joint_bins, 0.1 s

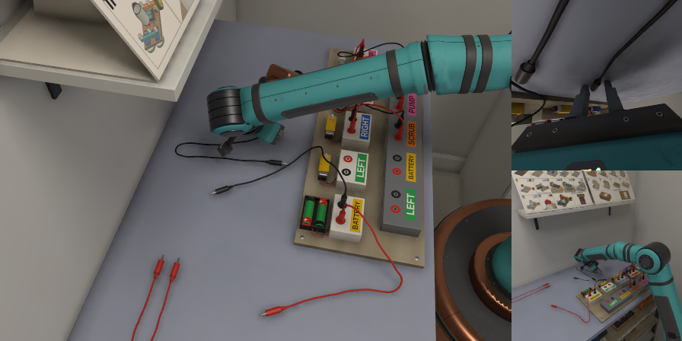R joints 7 21 92 -33 92 129, 742 -206 16, -42 -50 -76, 77 -64 0, 28. Camera 796 588 852, -1 -63 -78, -100 1 0

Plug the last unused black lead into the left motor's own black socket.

128 128 128 128 129 128 65
